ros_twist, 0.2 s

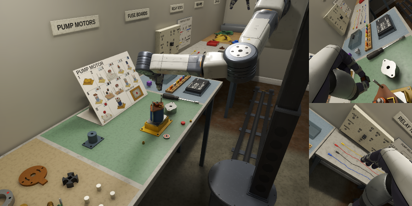R 305 -469 494, 0 0 -100, 100 0 0, 96, tips 15 -12 123, 21 106 124, 4 106 125, -13 107 122, -28 104 102. L 435 427 209, 7 -27 -96, -24 93 -28, 0, tips 15 -36 124, 16 -58 125, 6 -45 63, -10 -42 56, -22 -41 51. Camera 5 1210 608, 44 -76 -48, -86 -51 0

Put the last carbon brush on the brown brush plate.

right_twist: {linear: {x: 0.000, y: 0.000, z: 0.000}, angular: {x: 0.00, y: 0.00, z: 0.00}}
right_gripper: {position: 0.096}
right_thumb: {thumb_x: 0.000, thumb_y: 0.000, thumb_z: 0.000}
right_index: {index_x: 0.000, index_y: 0.000, index_z: 0.000}
right_middle: {middle_x: 0.000, middle_y: 0.000, middle_z: 0.000}
right_ring: {ring_x: 0.000, ring_y: 0.000, ring_z: 0.000}
right_little: {little_x: 0.000, little_y: 0.000, little_z: 0.000}
left_twist: {linear: {x: -0.049, y: 0.062, z: -0.049}, angular: {x: -0.07, y: -0.02, z: -0.63}}
left_gripper: {position: 0.000}
left_thumb: {thumb_x: 0.000, thumb_y: 0.000, thumb_z: 0.000}
left_index: {index_x: 0.000, index_y: 0.000, index_z: 0.000}
left_middle: {middle_x: 0.000, middle_y: 0.000, middle_z: 0.000}
left_ring: {ring_x: 0.000, ring_y: 0.000, ring_z: 0.000}
left_little: {little_x: 0.000, little_y: 0.000, little_z: 0.000}
